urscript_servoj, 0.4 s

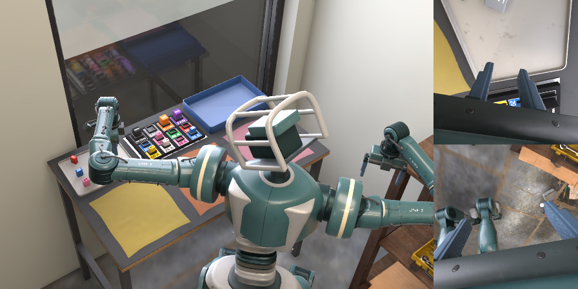R joints 94 79 -73 127 -77 105 -129, 327 -321 153, 0 0 -100, -1 -100 0, 110. L joints 74 117 -77 97 98 -88 97, 211 632 87, 1 -1 -100, 89 45 1, 37. Torso joints 250. Base. Camera -1021 -112 1493, 69 19 -70, 30 -95 3
servoj([1.6371, 1.3783, -1.2807, 2.2186, -1.3385, 1.8394, -2.2594]) # right
rq_move(0) # right
servoj([1.2899, 2.0392, -1.3394, 1.6852, 1.7029, -1.5290, 1.6959]) # left
rq_move(170) # left
set_torso([0.250])
set_base([0.000, 0.000, 0.0000])

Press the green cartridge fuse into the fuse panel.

servoj([1.2833, 2.1691, -1.3878, 1.6645, 1.7360, -1.5009, 1.7854]) # left
set_base([0.000, 0.000, 0.0001])
